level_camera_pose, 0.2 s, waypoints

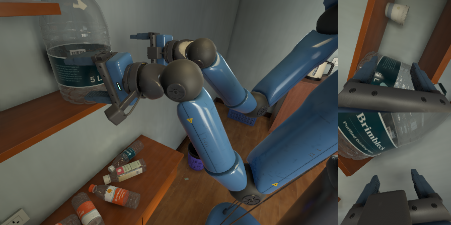R -97 152 571, -85 16 50, -6 -98 21, 78. L -179 158 352, -93 17 32, -21 -97 -9, 78. Camera 760, 3 56 83, 100 -6 0
R476538393415516550494402521078 L455540338407517532479403491078

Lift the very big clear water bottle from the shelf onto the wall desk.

R475535388410501543500400501078 L451535336409501542499400499078
